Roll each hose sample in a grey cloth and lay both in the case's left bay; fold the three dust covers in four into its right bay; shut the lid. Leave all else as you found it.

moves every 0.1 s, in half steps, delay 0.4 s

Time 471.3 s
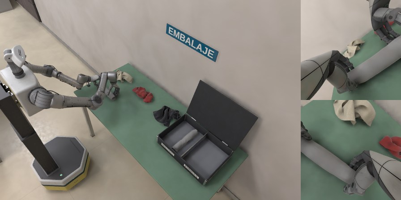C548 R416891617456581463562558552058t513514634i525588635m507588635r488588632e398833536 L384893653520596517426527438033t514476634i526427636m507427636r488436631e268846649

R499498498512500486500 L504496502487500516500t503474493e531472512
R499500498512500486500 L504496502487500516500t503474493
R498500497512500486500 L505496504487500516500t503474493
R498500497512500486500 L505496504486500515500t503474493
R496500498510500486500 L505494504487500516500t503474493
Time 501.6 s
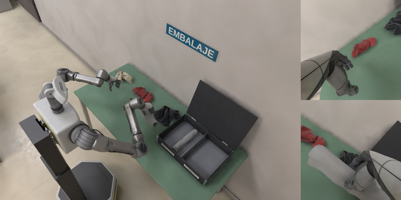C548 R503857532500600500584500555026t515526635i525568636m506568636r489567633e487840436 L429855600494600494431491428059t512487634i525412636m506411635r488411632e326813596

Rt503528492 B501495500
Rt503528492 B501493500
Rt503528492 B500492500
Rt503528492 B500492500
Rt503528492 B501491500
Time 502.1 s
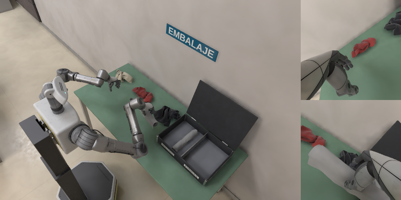C548 R504857531500600500584500555026t515526635i525568636m506568636r489567633e489840435 L430855599494600494431491428059t512487634i525412636m506411635r488411632e327813595

Rt503528492 B501490501
Rt503528492 B501490501
Rt503528492 B501490500
Rt503528492 B501490500
Rt503528492 B501490500
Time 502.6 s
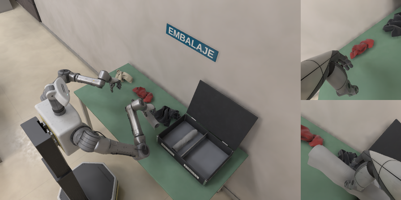C548 R507856528500600500584500555026t515526635i525568636m506568636r489567633e492840432 L433855596494600494431491428059t512487634i525412636m506411635r488411632e330813592

Rt503528492 B501490500
Rt503528492 B501491500
Rt503528492 B501492500
Rt503528492 B501493500
Rt503528492 B500494500
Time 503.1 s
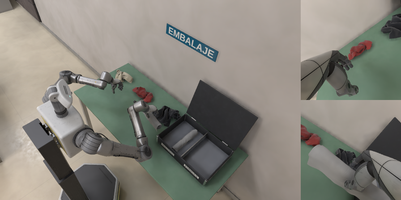C548 R512857525500600500584500555026t515526635i525568636m506568636r489567633e496840428 L437855593494600494431491428059t512487634i525412636m506411635r488411632e334813588

Rt503528492 B500495500
Rt503528492 B500496500
Rt503528492
Rt503528492 B500499500
Rt503528492 B501498500
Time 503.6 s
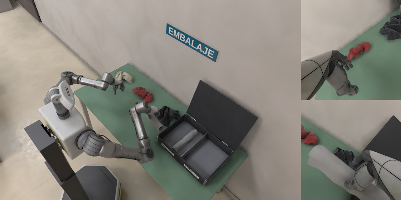C548 R515857522500600500584500555026t515526635i525568636m506568636r489567633e499840426 L440855590494600494431491428059t512487634i525412636m506411635r488411632e337813585

Rt503528492 B501497500
Rt503528492 B501495500
Rt503528492 B500492500
Rt503528492 B501489500
Rt503528492 B501488500
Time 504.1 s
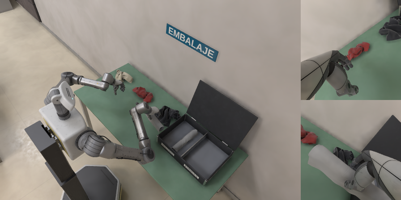C548 R516857521500600500584500555026t515526635i525568636m506568636r489567633e500840425 L441855589494600494431491428059t512487634i525412636m506411635r488411632e338813585

Rt503528492 B501487500
Rt503528492 B501485500
Rt503528492 B502484500
Rt503528492 B502484500
Rt503528492 B501484500
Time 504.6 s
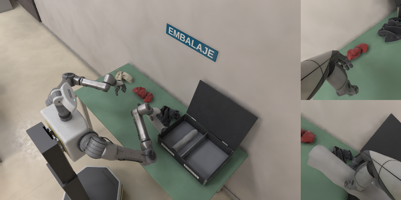C548 R520857518500600500584500555026t515526635i525568636m506568636r489567633e504840421 L445855586494600494431491428059t512487634i525412636m506411635r488411632e342813581

Rt503528492 B501484500
Rt503528492 B502485500
Rt503528492 B502486500
Rt503528492 B501488500
Rt503528492 B501489500
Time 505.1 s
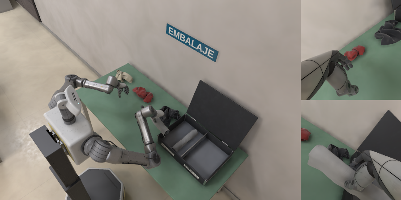C548 R526857512500600500584500555026t515526635i525568636m506568636r489567633e511840415 L452855580494600494431491428059t512487634i525412636m506411635r488411632e349813575

Rt503528492 B501491500
Rt503528492 B500493500
Rt503528492 B500496500
Rt503528492
Rt503528492
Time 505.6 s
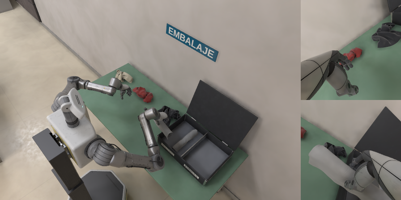C548 R532857507500600500584500555026t515526635i525568636m506568636r489567633e516840411 L457855575494600494431491428059t512487634i525412636m506411635r488411632e354813571

Rt503528492
Rt503528492
Rt503528492
Rt503528492
Rt503528492
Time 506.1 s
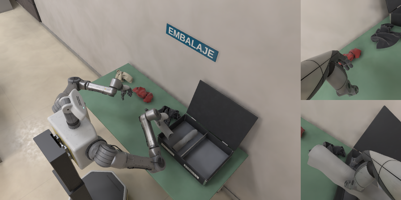C548 R533857507500600500584500555026t515526635i525568636m506568636r489567633e517840410 L458855574494600494431491428059t512487634i525412636m506411635r488411632e355813570

Rt503528492
Rt503528492
Rt503528492
Rt503528492
R503498498500504500500t503528492
R514498495500516500500t503528492
R523496494500526500500t503528492
R527496493500530500500t503528492
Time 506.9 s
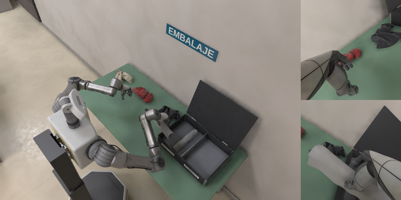C548 R533857507500600500584500555026t515526635i525568636m506568636r489567633e517840410 L458855574494600494431491428059t512487634i525412636m506411635r488411632e355813570

R528498495500530500500t503528492
R528498495500530500500t503528492
R525498494499530498500t503528492
R527496493499530498500t503528492
R528496495500530500500t503528492
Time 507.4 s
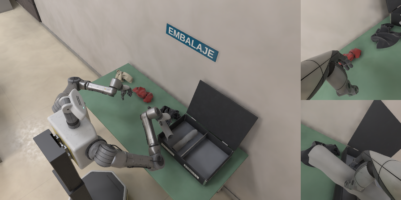C548 R539857506499600500594500535025t515527635i525568636m506568636r489567633e516841415 L458855574494600494431491428059t512487634i525412636m506411635r488411632e355813570

R528498495502530499500t503528492
R527498493500530497500t503528492
R527498493499530498500t503528492e500486527
R527498493500530500500t503528492e501484529
R527502493500532500500t503528492e498488528
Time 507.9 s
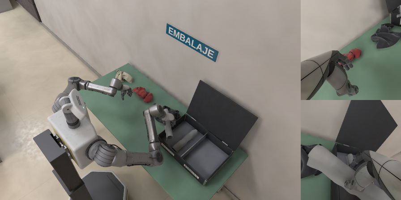C548 R547857505499600500600500506025t515527635i525568636m506568636r489567633e514840421 L458855574494600494431491428059t512487634i525412636m506411635r488411632e355813570

R527504496500530500500t503528492e506480525
R528504498500530500500t503528492e534452510
R528504495500530500500t503528492e553428499
R530504491500532500500t503528492e543434506
R529504492500532500500t503528492e526448516
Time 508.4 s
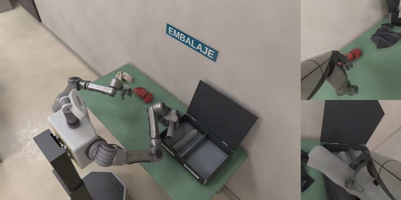C548 R554857504500600500597501477025t515527635i525568636m506568636r489567633e514837427 L458855574494600494431491428059t512487634i525412636m506411635r488411632e355813570

R527504493500530500500t503527492e517456520
R528502495500530500500t503527492e509462523
R528502495500530500500t503527492e502468528
R527504493500530500500t503527492e496476532
R527504493502530499500t503527492e491484536
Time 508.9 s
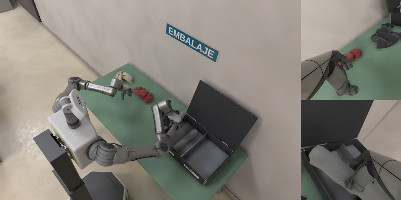C548 R562860503500600500586500449025t515527635i525568636m506568636r489567632e524822429 L458855574494600494431491428059t512487634i525412636m506411635r488411632e355813570

R524502495502526499500t503527492e488488535
R512500496500514500500t503527492e493490525
R502498496t503527492
Rt503527492
Rt503527492
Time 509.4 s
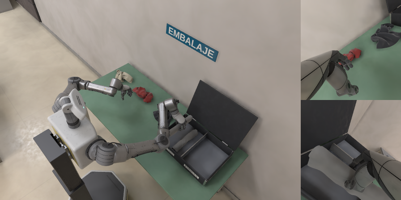C548 R570861502500600500569500427025t515527635i525569636m506568636r489567632e523816437 L458855574494600494431491428059t512487634i525412636m506411635r488411632e355813570

Rt503527492
Rt503527492
Rt503527492
Rt503527492
Rt503527492
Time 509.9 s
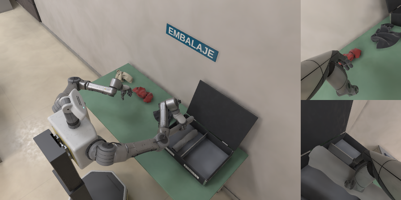C548 R571861502500600500568500426025t515527635i525569636m506568636r489567632e523816437 L458855574494600494431491428059t512487634i525412636m506411635r488411632e355813570

Rt503527492
Rt503527492
Rt503527492
Rt503527492
Rt503527492
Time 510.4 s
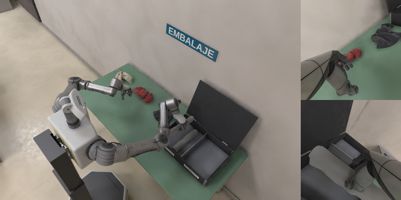C548 R571861502500600500568500426025t515527634i525569636m506568636r489567632e523816437 L458855574494600494431491428059t512487634i525412636m506411635r488411632e355813570

Rt503527492
Rt503527492
R501506494t503527492
R506524491t503527492
R509538489t503527492
R509542489t503527492
R507546490t503527492
R506548491t503527492
